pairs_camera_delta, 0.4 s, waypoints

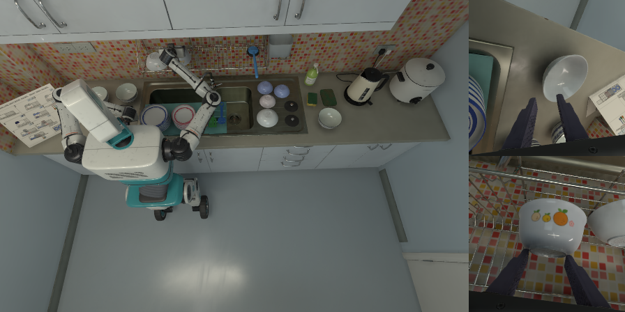R -339 -639 1331, -2 -57 82, -100 3 0, 66. L -715 -208 1436, -56 9 82, -78 28 -56, 36. Base. Camera 1350, -2 -39 -92

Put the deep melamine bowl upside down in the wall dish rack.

R: position x=-2 y=-1 z=+4 rotation rx=+0.2 ry=-0.1 rz=+0.0 grip=-10 | L: position x=+0 y=+0 z=+0 rotation rx=+0.0 ry=+0.1 rz=+0.0 | base forward=+0 left=+0 turn_left=+0.0
